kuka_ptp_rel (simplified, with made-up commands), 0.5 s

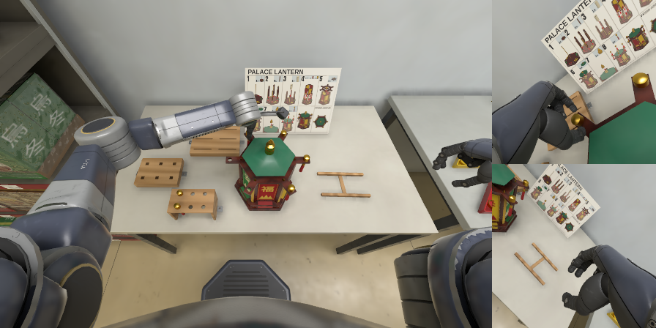R joints 101 58 -52 96 79 -95 -34, 343 -507 333, 0 0 -100, 97 25 0, 36, tips 14 21 124, 24 72 125, 6 72 125, -9 40 66, -21 39 60. L joints 11 72 -87 77 37 -74 71, 581 -12 224, 1 1 -100, -100 0 -1, 17, tips 15 -24 124, 15 -70 125, 6 -43 72, -10 -41 62, -22 -40 56. Torso joints 687. Base. Head 0 57. Camera 103 -2 754, 54 0 -84, 0 -100 0

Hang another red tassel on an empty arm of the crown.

R: PTP_REL {A1 0.02, A2 0.11, A3 0.10, A4 0.23, A5 0.11, A6 -0.12, A7 0.23}
R: GRIP(36.2)
L: PTP_REL {A1 8.58, A2 4.30, A3 1.46, A4 10.55, A5 6.60, A6 -0.57, A7 -8.47}
L: SET_middle({middle_x 0.3, middle_y 0.4, middle_z 0.9})
L: SET_ring({ring_x 0.0, ring_y 0.1, ring_z 3.1})
L: SET_little({little_x 0.0, little_y -0.3, little_z 3.3})
SET_torso({t1 -0.9})
